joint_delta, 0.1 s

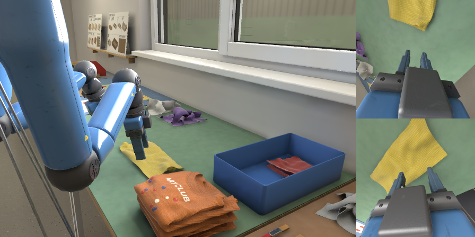R joints -46 6 111 -8 -109 78, 380 56 835, 18 0 -98, -56 -82 -10, 60. L joints 18 -19 136 6 -98 -106, 362 281 846, 34 -1 -94, -94 0 -34, 30. Torso joints 638. Base. Camera 41 -688 1209, 51 80 -32, 84 -54 0

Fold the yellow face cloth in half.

R506527463513499418504 L501501500500499499500 B500500500
